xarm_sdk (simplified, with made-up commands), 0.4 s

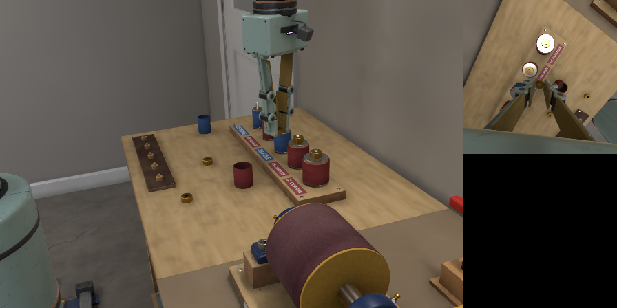R -12 -680 929, -1 1 -100, -41 91 1, 24. Base. Camera -930 -315 1300, 88 -24 -41, -29 -95 -6
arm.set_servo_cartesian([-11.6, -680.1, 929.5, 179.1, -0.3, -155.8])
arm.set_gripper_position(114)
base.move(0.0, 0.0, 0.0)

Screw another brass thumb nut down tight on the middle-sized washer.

arm.set_servo_cartesian([52.7, -718.9, 932.6, 180.3, 0.0, -144.8])
arm.set_gripper_position(77)
base.move(-0.1, 0.0, 0.0)
